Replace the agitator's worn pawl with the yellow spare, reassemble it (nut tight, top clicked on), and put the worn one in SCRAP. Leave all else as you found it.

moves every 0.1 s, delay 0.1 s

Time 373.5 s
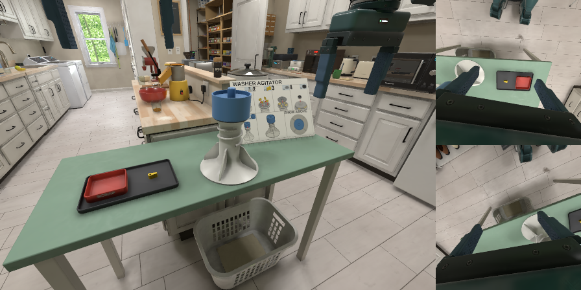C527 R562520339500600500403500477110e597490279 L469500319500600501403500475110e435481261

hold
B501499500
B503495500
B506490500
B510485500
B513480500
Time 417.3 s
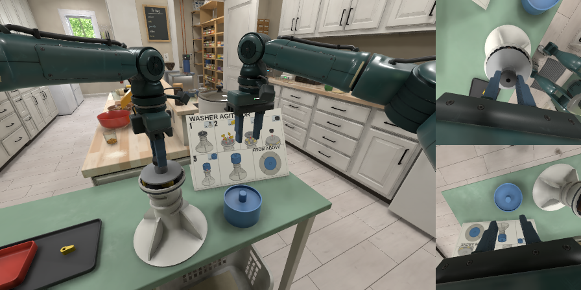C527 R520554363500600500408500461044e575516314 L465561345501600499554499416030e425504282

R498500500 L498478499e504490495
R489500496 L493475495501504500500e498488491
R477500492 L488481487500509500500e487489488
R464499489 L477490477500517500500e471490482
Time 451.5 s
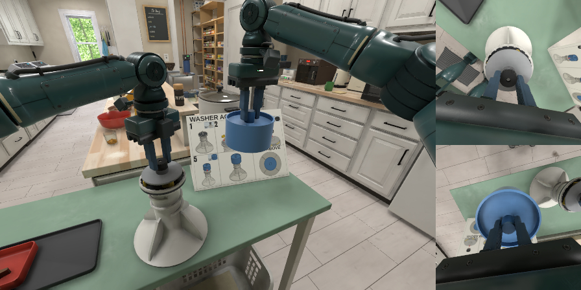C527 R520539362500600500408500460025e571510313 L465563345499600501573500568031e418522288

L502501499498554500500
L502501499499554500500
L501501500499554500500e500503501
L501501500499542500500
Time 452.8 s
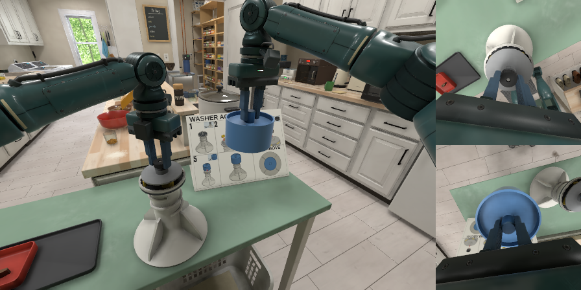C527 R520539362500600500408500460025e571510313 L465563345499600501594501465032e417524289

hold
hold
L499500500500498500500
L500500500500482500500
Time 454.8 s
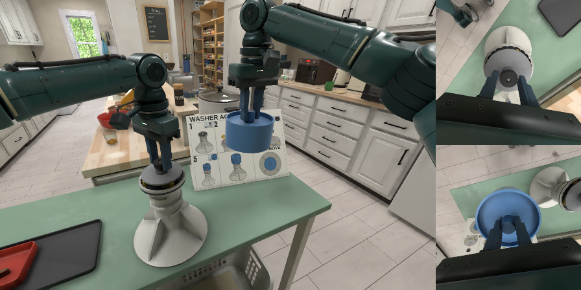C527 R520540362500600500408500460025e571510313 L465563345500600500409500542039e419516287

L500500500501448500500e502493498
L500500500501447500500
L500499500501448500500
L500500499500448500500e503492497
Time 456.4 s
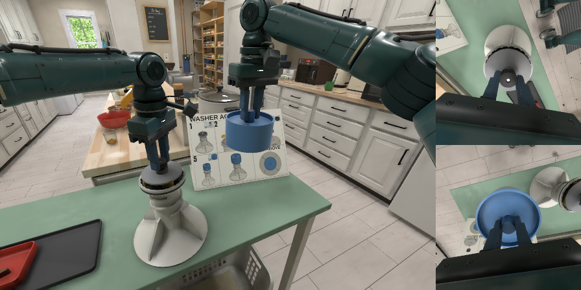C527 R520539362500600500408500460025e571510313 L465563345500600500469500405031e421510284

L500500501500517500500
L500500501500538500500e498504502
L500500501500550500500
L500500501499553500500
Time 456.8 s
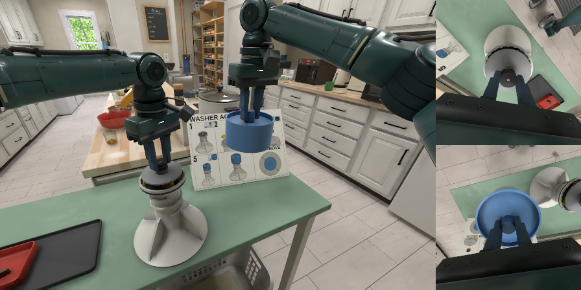C527 R520539362500600500408500460025e571510313 L465563345500600501429500429031e420512285

L500500501499553500500e499507503
L501500501499553500500
L501500501499553500500
L501500501499552500500e499507502
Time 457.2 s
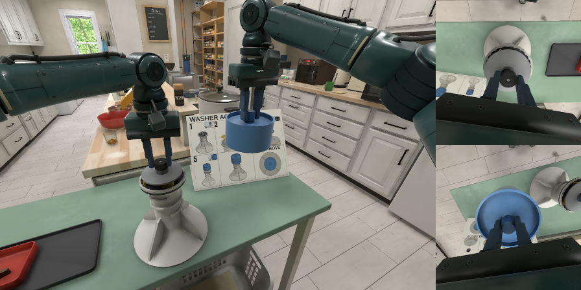C527 R520539362500600500408500460025e571510313 L465563345500600500400500501031e419515286

L501500501500553500500
L501500501500553499500e499505502
L501500501499553499500
L502500501499553499500
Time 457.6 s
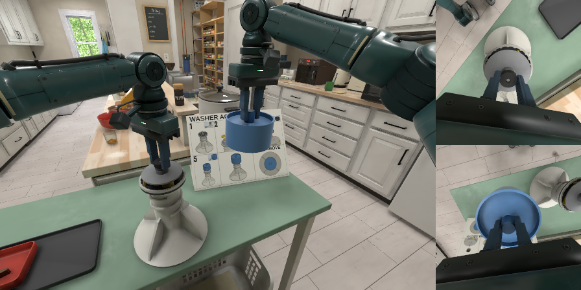C527 R520539362500600500408500460025e571510313 L465563345499600500430499572031e418517287

L502500501499553499500e500505502
L502501500499553499500
L502501500499553499500
L502501500499554499500e500505502
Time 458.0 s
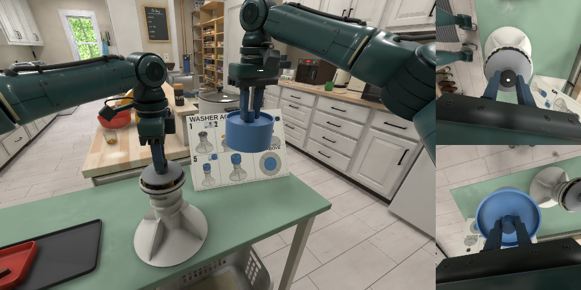C527 R520539362500600500408500460025e571510313 L465563345499600501502499600031e418520288

L502501500498553499500
L502501500498553500500
L502501500498553500500e502504502
L502501500499553500500
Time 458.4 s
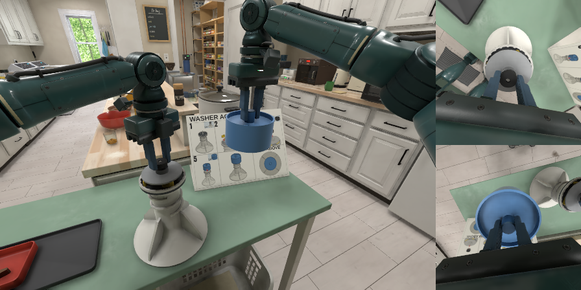C527 R520539362500600500408500460025e571510313 L465563345500600501572500569031e418522288

L502501499499554500500
L502501499499554500500e501504502
L502501499498553500500
L502501499498552500500
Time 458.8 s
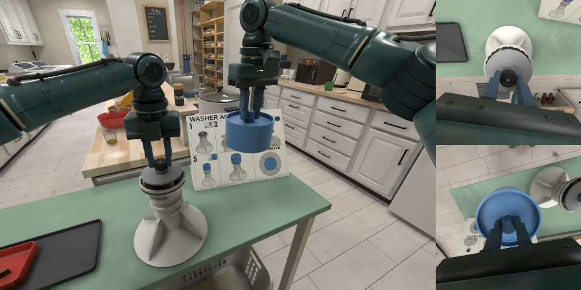C527 R520540362500600500408500460025e571510313 L465563345500600501600500497031e417524289

L502501499499536500500e502501501
hold
hold
L501501499500501500500
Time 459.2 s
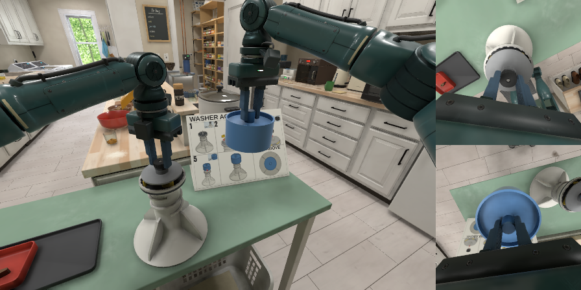C527 R520539362500600500408500460025e571510313 L465563345500600501594501466031e418524289

hold
L501501499500500500510
L501501499500500500508
hold
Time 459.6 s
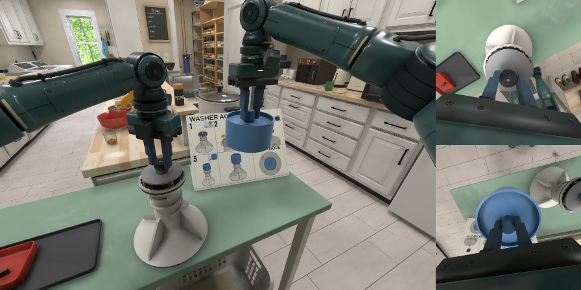C527 R520539362500600500408500460025e571510313 L465563345500600501594501466039e418524289

hold
L500500500500499500500
L500499500500482500500
L500499500500461500500
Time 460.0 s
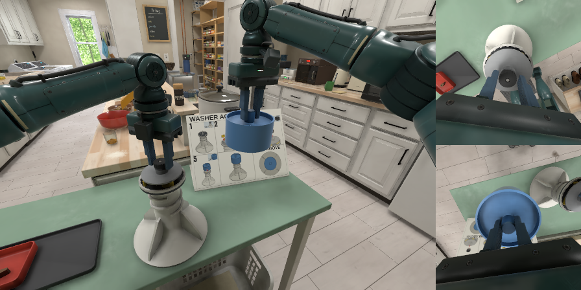C527 R520539362500600500408500460025e571510313 L465563345500600500597500476039e418524289

L500500500500450500500e500497499
L500500500501448500500
L500500500501448501500e501494499
L500500500500448501500
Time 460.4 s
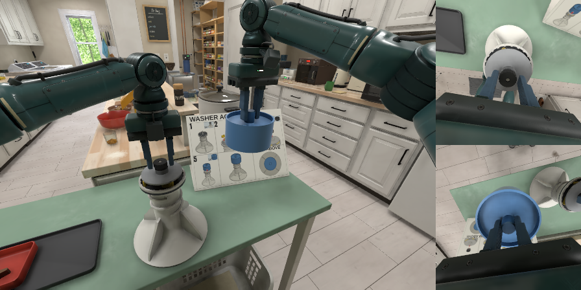C527 R520539362500600500408500460025e571510313 L465563345500600501586500550039e418523289

L500500500500448500500
L500500500501448500500e500495498
L500500500501448500500
L500499500501448501500
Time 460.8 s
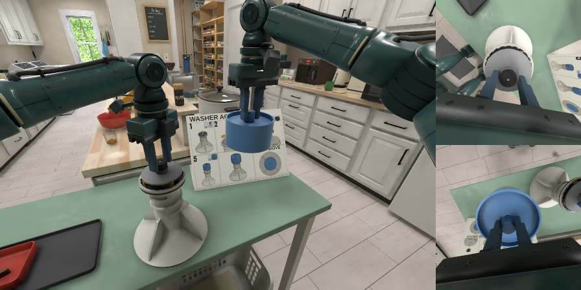C527 R520539362500600500408500460025e571510313 L465563345500600501525499597039e418521288

L500500500500448500500e501493498
L500500500500448500500
L500499500501448500500
L500500500501447501500e501495498
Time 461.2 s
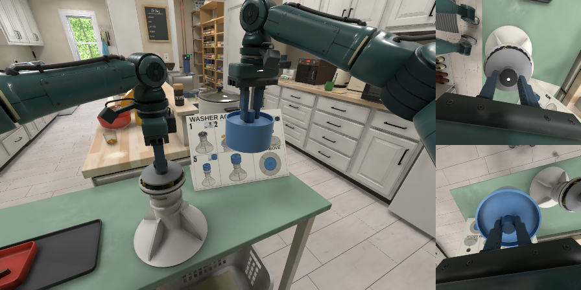C527 R520539362500600500408500460025e571510313 L465563345500600501449499586039e418519287

L499500500500447500500
L500500500500448500500e502494498
L500500500501448500500
L500500500501448500500e502492497
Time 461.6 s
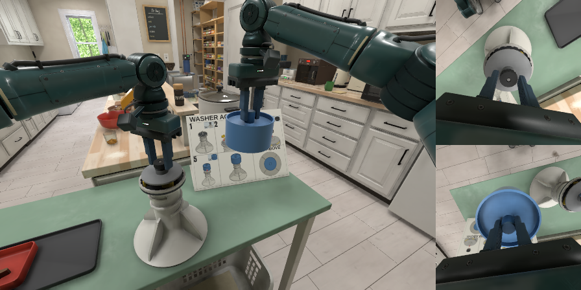C527 R520540362500600500408500460025e571510313 L465563345500600500403500524039e419516286

L500500500500448500500
L500499500500448500500
L500499500501447501500e502492497
L500500500501447501500
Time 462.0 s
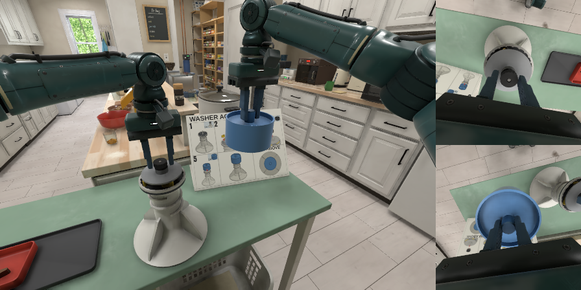C527 R520539362500600500408500460025e571510313 L465563345499600500415500448039e420513285

L501500499501448500500e503492497
L500500500500449500500
L500499500500466500500
L500500500500487500500
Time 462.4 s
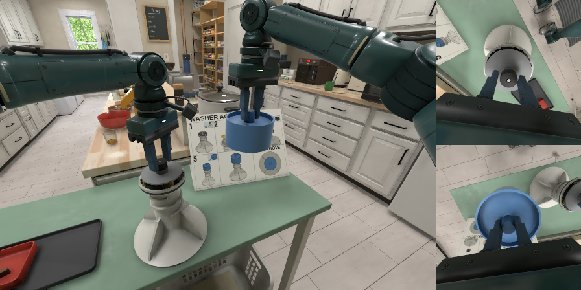C527 R520539362500600500408500460025e571510313 L466563345499600500467500406039e421510285

hold
hold
L500500500500500500461
hold
hold
